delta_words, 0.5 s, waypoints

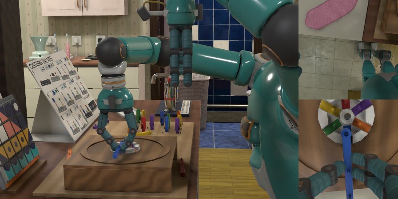R -81 355 1151, 6 100 0, 99 -6 -13, 6, tips 0 -12 145, 12 11 146, -12 11 146. L 60 142 926, 0 100 0, 5 0 100, 126, tips 0 75 145, 12 -74 147, -12 -74 147. Base. Camera 466, 0 20 98, 100 2 0

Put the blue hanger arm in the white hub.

R right 2 tipaway 0 close 6t500512494i500489496m500489496 L down 1 near 1
